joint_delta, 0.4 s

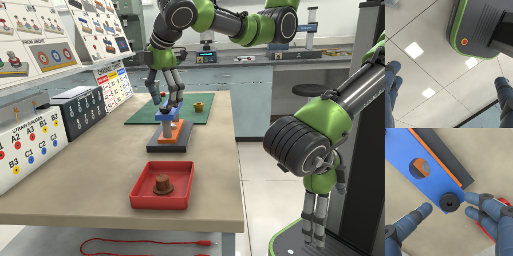R joints -2 16 89 -39 -94 -108, 580 -270 936, 0 0 -100, -23 97 0, 45, tips 0 -32 145, 12 30 146, -12 30 146. L joints -13 27 32 16 -114 25, 418 116 740, -30 7 -95, -94 -19 28, 126, tips 0 75 145, 12 -74 147, -12 -74 147. Torso joints 716. Base. Camera 884 341 1114, -50 -79 -36, -83 55 -5

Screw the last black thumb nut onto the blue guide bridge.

R579456598520510401503t500498500i500502500m500502500 L500499502500499500500 B500500500
